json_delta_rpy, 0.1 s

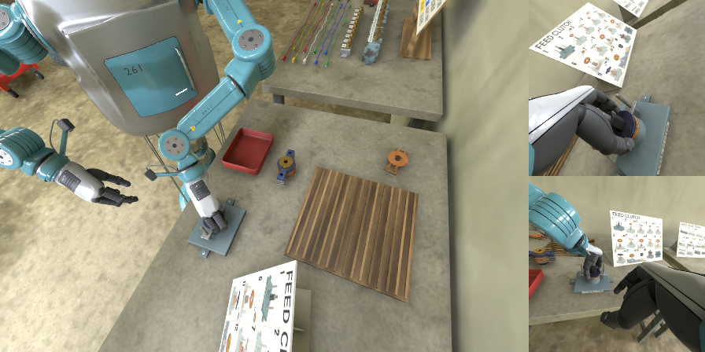R 399 -186 153, -6 50 -86, 99 14 2, 26, tips 15 18 124, 15 75 125, 7 44 74. L 528 -34 59, 1 0 -100, -100 -9 -1, 51, tips 15 -14 124, 21 -80 125, 4 -79 125. Base. Camera 845 5 638, -52 20 -83, 48 87 -9

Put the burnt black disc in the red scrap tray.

{"left": {"position": {"x": -0.3, "y": -0.2, "z": 6.8}, "grip": 0.38}}
